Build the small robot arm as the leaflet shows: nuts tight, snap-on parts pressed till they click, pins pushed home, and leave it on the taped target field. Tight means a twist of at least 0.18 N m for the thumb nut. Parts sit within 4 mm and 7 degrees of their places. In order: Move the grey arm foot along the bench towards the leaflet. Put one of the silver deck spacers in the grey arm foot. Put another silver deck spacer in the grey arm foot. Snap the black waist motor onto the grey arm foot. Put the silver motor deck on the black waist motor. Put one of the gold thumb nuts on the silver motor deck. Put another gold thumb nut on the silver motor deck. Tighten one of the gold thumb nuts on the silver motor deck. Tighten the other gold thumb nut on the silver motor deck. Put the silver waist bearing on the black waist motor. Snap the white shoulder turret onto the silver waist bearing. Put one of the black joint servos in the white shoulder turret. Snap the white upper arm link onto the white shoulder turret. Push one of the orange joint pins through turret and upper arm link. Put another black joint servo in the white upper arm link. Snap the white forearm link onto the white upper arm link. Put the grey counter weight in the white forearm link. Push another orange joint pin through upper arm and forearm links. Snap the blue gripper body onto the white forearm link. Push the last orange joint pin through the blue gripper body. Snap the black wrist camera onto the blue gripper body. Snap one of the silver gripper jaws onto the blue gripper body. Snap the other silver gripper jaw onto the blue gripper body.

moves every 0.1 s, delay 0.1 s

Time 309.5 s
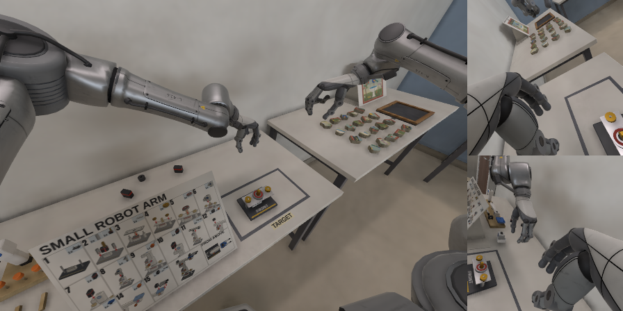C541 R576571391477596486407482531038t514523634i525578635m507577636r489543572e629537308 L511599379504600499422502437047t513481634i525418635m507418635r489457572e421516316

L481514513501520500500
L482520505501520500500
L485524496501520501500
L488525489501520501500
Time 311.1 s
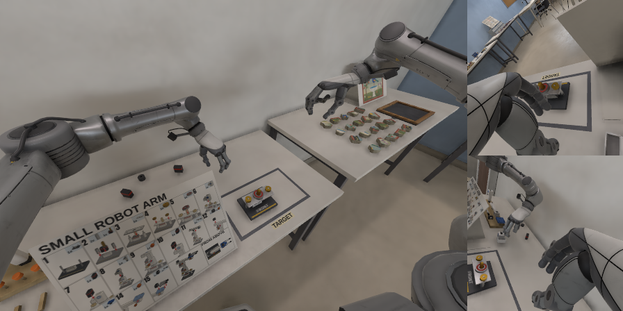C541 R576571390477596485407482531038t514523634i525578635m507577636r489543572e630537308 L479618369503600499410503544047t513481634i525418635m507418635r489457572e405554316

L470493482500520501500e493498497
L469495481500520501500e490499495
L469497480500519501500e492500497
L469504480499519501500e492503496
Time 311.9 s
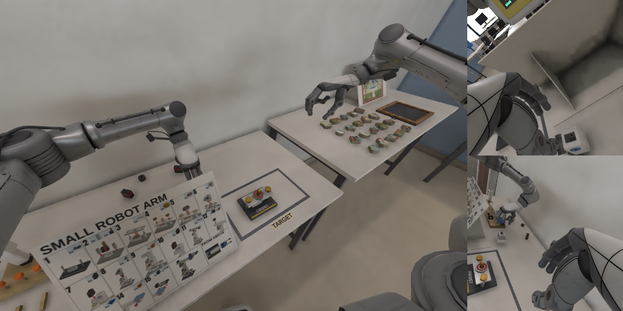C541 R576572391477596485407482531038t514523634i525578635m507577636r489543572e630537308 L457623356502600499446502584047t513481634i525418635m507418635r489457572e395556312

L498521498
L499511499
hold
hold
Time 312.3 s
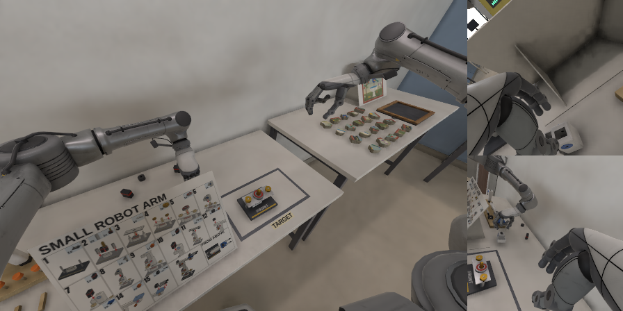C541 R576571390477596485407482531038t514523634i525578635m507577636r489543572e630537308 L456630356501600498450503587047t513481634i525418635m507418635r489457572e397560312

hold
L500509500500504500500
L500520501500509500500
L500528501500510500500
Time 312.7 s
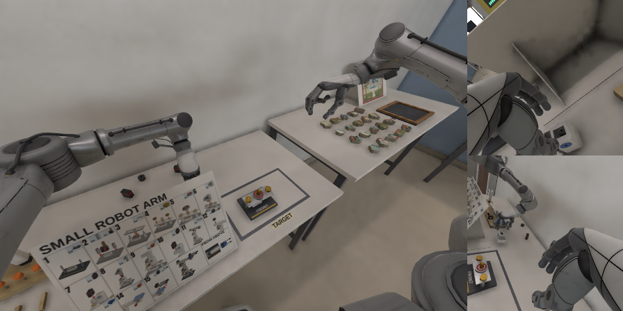C541 R576571391477596486407482531038t514523634i525578635m507577636r489543572e630537309 L457633356501600498453503588047t513481634i525418635m507418635r489457572e398561313

L499527500500508500500
L499523499
L499517498t500498500i500501500m500501500
L500509498501501500500t501495500i500504500m500505500
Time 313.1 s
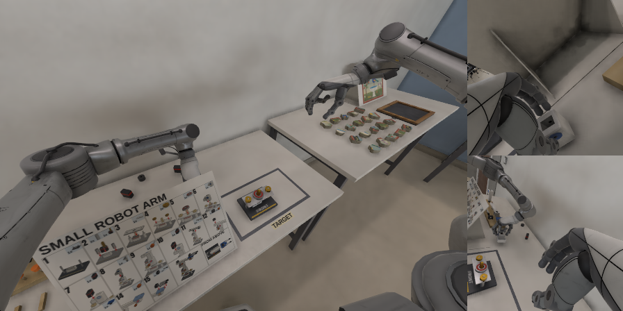C541 R576571390477596485407482531038t514523634i525578635m507577636r489543572e630537308 L457643357501600497462503592047t513481634i525418635m507418635r489457572e404568314

hold
Lt501496500i500504500m500505500
Lt501496500i500504500m500505500
Li500504500m500505500
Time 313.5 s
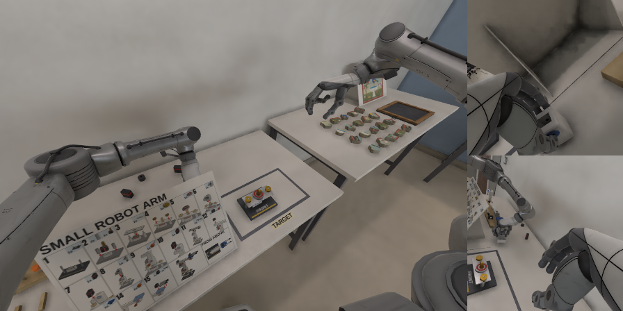C541 R576571390477596485407482531038t514523634i525578635m507577636r489543572e630537308 L457645357501600498463503593037t514476634i525423635m507423635r489457572e404570314

Lt500501500i500504500m501500500
L499499499t500493499i500502500m500503499r500500499
L499498499500499500500t502479495i499508498m500509497r500500497
L499494499t504466489i498513496m499515494
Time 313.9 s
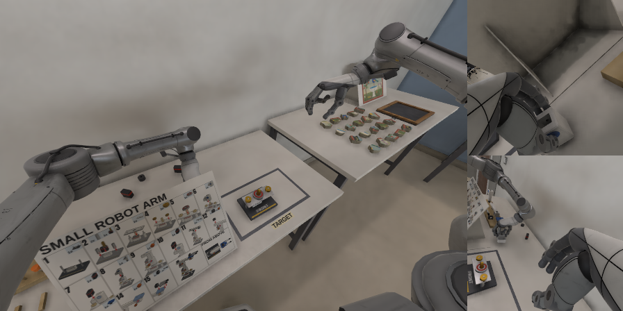C541 R576571390477596485407482531038t514523634i525578635m507577636r489543572e630537308 L457645357501600498463503593034t514475634i525425636m507425635r489457571e404570314

L499489499t504466487i498516495m499517493r500500497e501493501
L499484499t504466488i498518495m499518493r500500497e501490502
L499480499t503466488r500500497e500488502
L500480498t503467488r500500497
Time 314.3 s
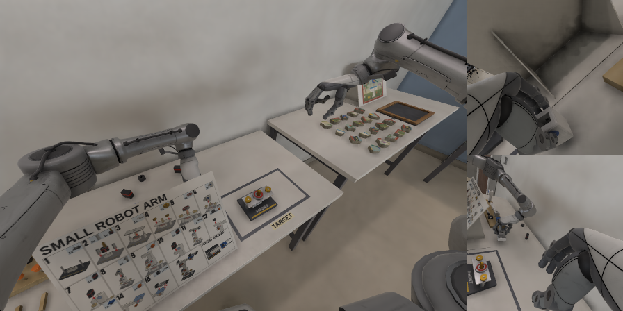C541 R576571390477596485407482531038t514523634i525578635m507577636r489543572e630537308 L456641357501600498462503592031t515473634i525425635m507425635r489457567e404567314

L500483498t503466487i499517495r500500497
L499489499t503466487r500499497
Lt503466487r500499497
Lt503466488m499518493
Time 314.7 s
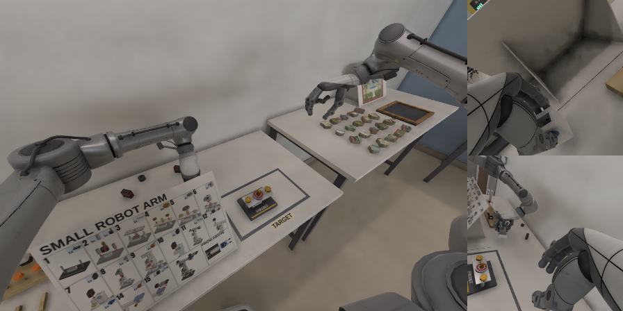C541 R576571390477596485407482531038t514523634i525578635m507577636r489543572e630537308 L457635357501600498462503592031t515473634i526426635m507425635r489456563e402564314

Lt503466488r500499498
L500498498t503466487
L500490499500495500500t503466487r500499499
L501481500500490500500t503466487r500498499
L503478502500485500500t503466487
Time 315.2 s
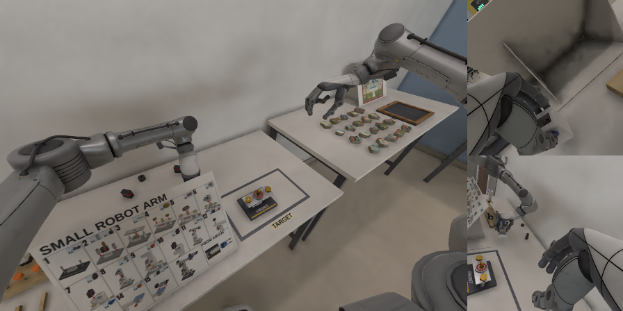C541 R576571390477596485407482531038t514523634i525578635m507577636r489543572e630537308 L457634357501600498460503592031t515473634i526426635m507425635r489455561e401563314

L506480504500482500500t503466488
L509483506500481500500t503466488e495490498
L510484507500481499500t503466488e496490499
L511486508501480499500t503466487
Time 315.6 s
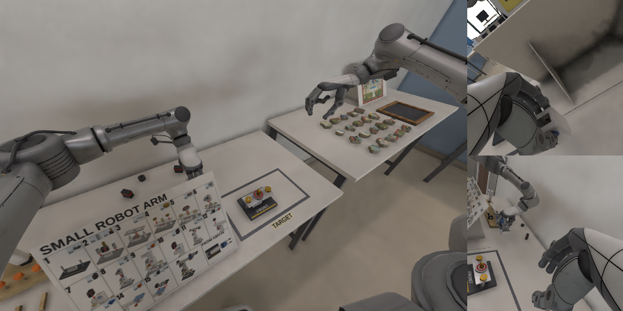C541 R576571390477596485407482531038t514523634i525578635m507577636r489543572e630537308 L459626359501600498439502579031t515473634i526426635m507425635r489453560e398559313

L511488508501480499500t503466487
L512489509500480500500t503466487
L512490509500480499500t503466488
L513491509501480499500t503466488
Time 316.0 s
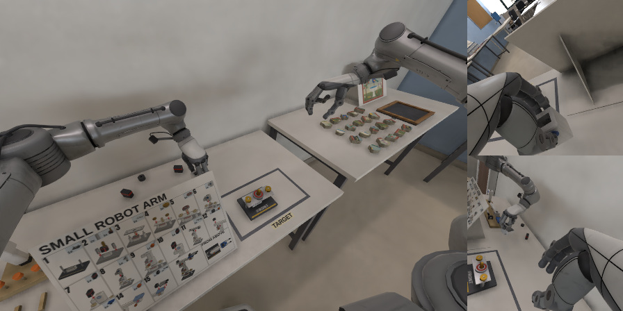C541 R576571390477596485407482531038t514523634i525578635m507577636r489543572e630537308 L464621363502600498419502559031t515473634i526426635m507425635r489453560e396555312

L512492508501481499500t503466487e496494498
L513492507501481500500t503466487e498493499
L513492506500480500500t503466487e498492499
L513492505501480499500t504466488e496491498
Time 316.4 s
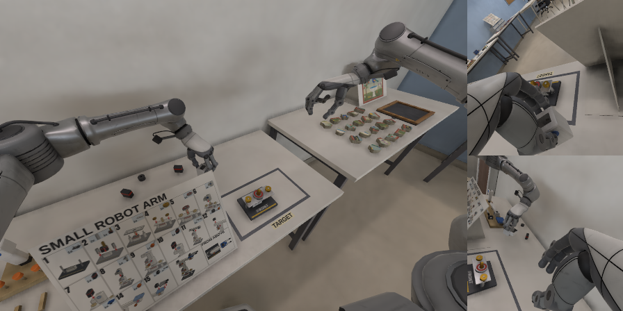C541 R576571390477596485407482531038t514523634i525578635m507577636r489543572e630537308 L470618367502600499406502535031t515473634i526426635m507425635r489453560e394553311

L514493504501480499500t504466488e496491499
L515493502501481499500t504466488e498489499
L515493501501481500500t504466487
L515492500501480500500t504466487
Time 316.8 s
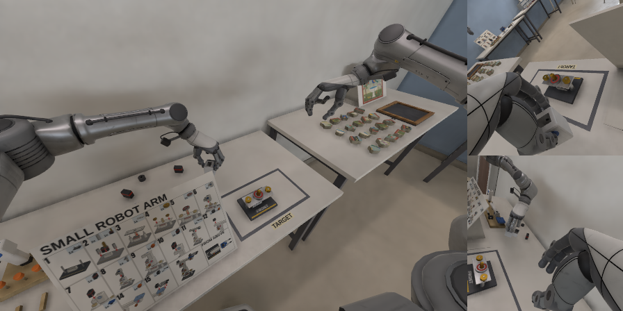C541 R576572390477596485407482531038t514523634i525578635m507577636r489543572e630537308 L476616369502600500400502507031t515473634i526426635m507425635r489453560e392548311

L515493498501480499500t504466488
L515494497501480499500t504466488
L514494497501480500500t504466488
L515494496501481500500t504466487e510474502
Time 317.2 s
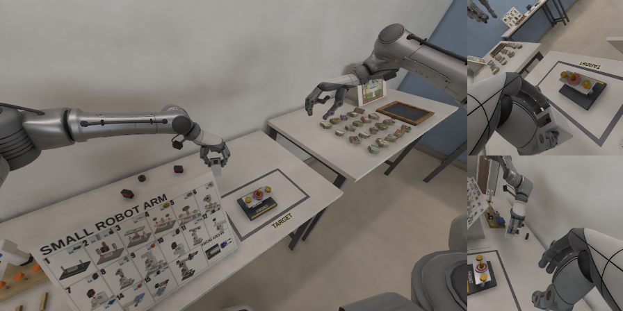C541 R576572390477596485407482531038t514523634i525578635m507577636r489543572e630537308 L482613369502600501402503479031t515473634i526426635m507425635r489453560e392541310

L515494496501481500500t504466487
L515495494500481500500t504466488
L515495493500480500500t504466488
L515495493501480499500t504466488
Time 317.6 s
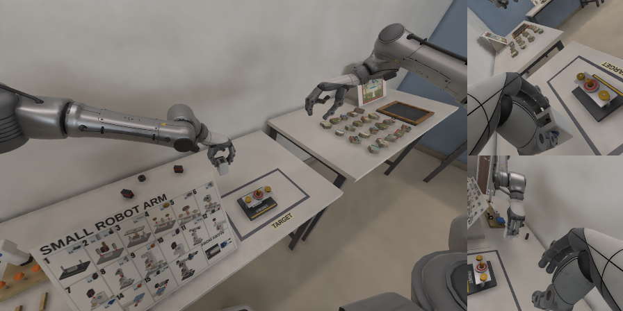C541 R576572391477596485407482531038t514523634i525578635m507577636r489543572e630537308 L489611368501600501412502453031t515473634i526426635m507425635r489453560e396531311

L515495494501480499500t504466488
L515495493501480499500t504466488
L515495493501480500500t504466488
L515495492500481500500t504466488
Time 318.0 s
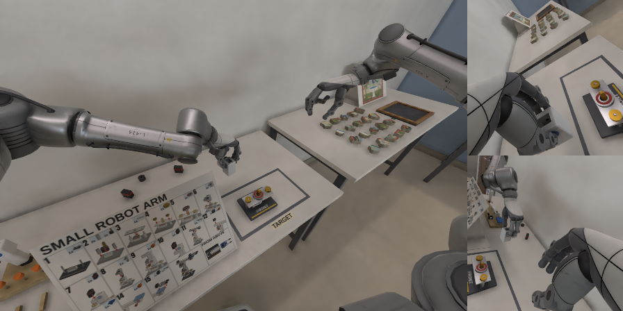C541 R576571391477596485407482531038t514523634i525578635m507577636r489543572e630537308 L495609366501600502429503430031t515473634i526426635m507425635r489453560e397537312

L515495492500481500500t504466487
L515495492500480500500t504466488i497517495
L514495492500480500500t504466488
L515496491500481500500t504466488e527501510
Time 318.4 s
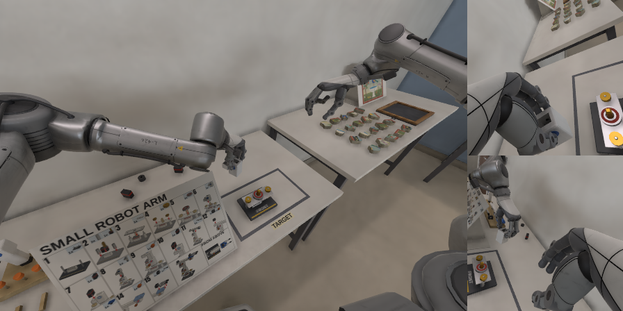C541 R576572391477596485407482531038t514523634i525578635m507577636r489543572e630537308 L501608364501600503451503413031t515473634i526426635m507425635r489453560e403540316

L516496491501481500500t504466488e530499510
L516496491501480501500t504466488e530497509
L515496491500480501500t504466488
L516496491500480501500t504466488
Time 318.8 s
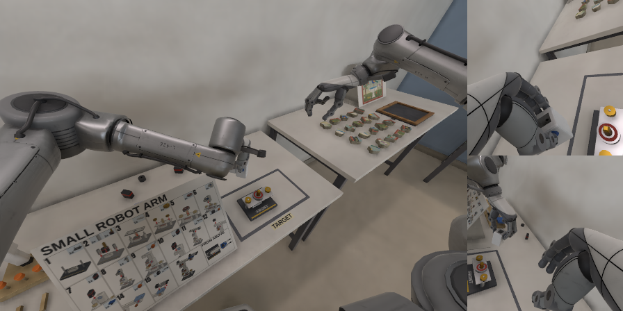C541 R576572391477596485407482531038t514523634i525578635m507577636r489543572e630537308 L508607361500600503478503403031t515473634i525426635m507425635r489453560e414540319

L516496491500481500500t504466488
L517498490500481500500t504466488
L517500490500480501500t504466488
L517501491500480501500t504466488
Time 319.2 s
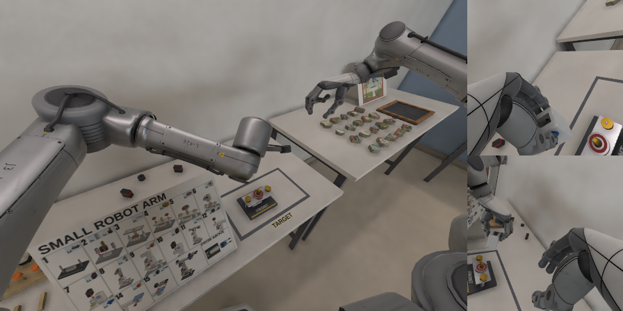C541 R576570391477596485407482531038t514523634i525578635m507577636r489543572e629537309 L514604358500600503505503400031t515473634i525426635m507425635r489453560e427540322

L517503491500481501500t503466488
L515506491500481500500t503466488e536507501
L513511492500481500500t503466488e537501499
L509516494500481501500t503466488e535495497
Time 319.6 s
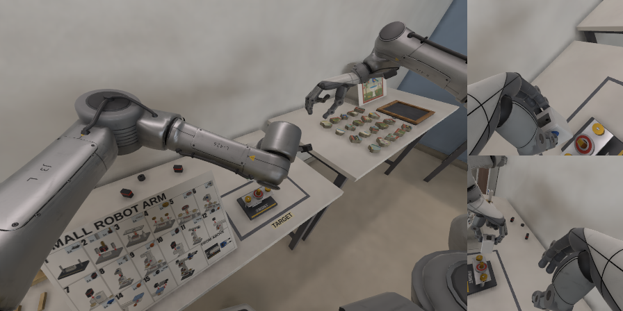C541 R575571391477596485407482531038t514523634i525578635m507577636r489543572e629537308 L521607354499600502533503406031t515473634i525426635m507425635r489453560e442543323

L505520496500483501500t503466488e529502497
L501519499501490500500t503466488
L499518499t503466488
L498511498500500500500t503466488
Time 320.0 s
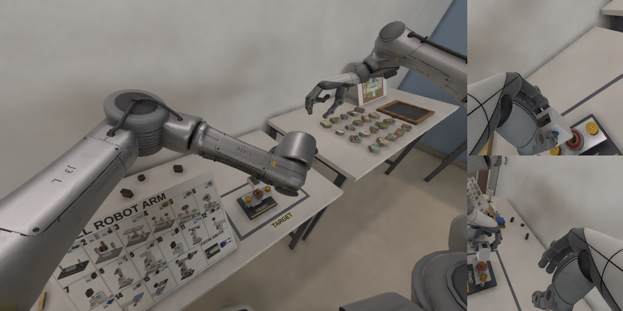C541 R575571391477596485407482531038t514523634i525578635m507577636r489543572e629537309 L524614353498600502553503415031t515473634i525426635m507425635r489453560e452543322

L499503499t503466488
Lt503466488
Lt503466488
Lt503466488
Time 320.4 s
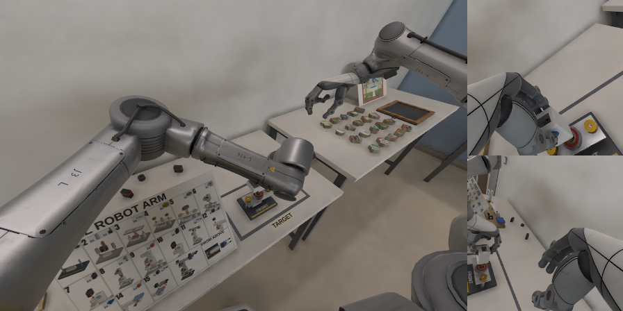C541 R575571391477596485407482531038t514523634i525578635m507577636r489543572e629537309 L524617353498600502553503416031t515473634i525426635m507425635r489453560e453545322

L499502499t503466488
L499505500500500499500t503466488
L499506499t503466488
L499506499t503466488
